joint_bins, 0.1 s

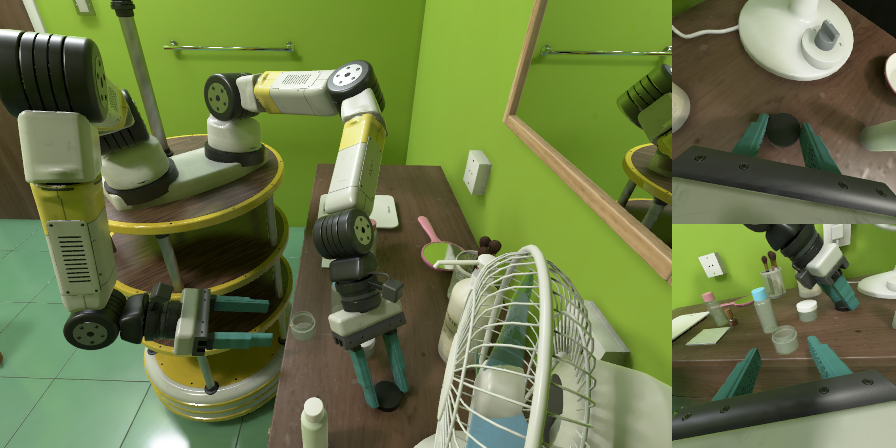R joints 12 57 -21 115 96 81 7, 595 -128 47, 48 83 -29, 87 -50 0, 68. L joints 14 75 53 79 -103 43 -121, 825 -50 19, 55 -15 -82, -26 -96 -1, 47. Camera 1013 -341 573, -60 57 -56, 68 73 1

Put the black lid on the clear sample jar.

131 126 126 129 124 130 128 158 128 126 129 129 130 129 127 77
